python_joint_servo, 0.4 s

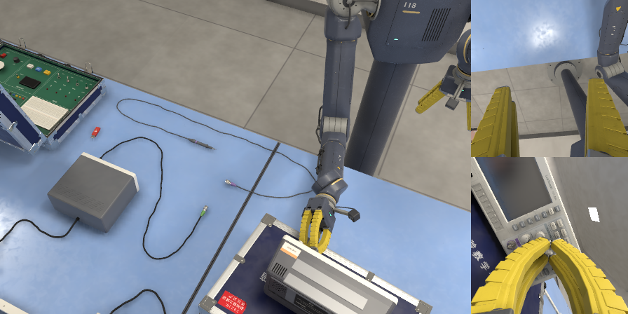R joints 21 -3 11 94 143 20 135, 768 -368 245, 93 -34 12, -26 -41 87, 0. L joints 109 19 -91 114 -105 106 -144, 446 3 413, 0 0 -100, -43 -90 0, 110. Camera 1365 -561 1388, -62 0 -79, -2 100 1
right.servo_j([0.360, -0.054, 0.200, 1.635, 2.503, 0.354, 2.361])
right.gripper.move(0.000)
left.servo_j([1.907, 0.326, -1.585, 1.994, -1.826, 1.847, -2.516])
left.gripper.move(0.110)

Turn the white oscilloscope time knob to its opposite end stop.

right.servo_j([0.337, -0.050, 0.176, 1.667, 2.461, 0.378, 2.399])
left.servo_j([1.907, 0.325, -1.585, 1.993, -1.826, 1.848, -2.517])
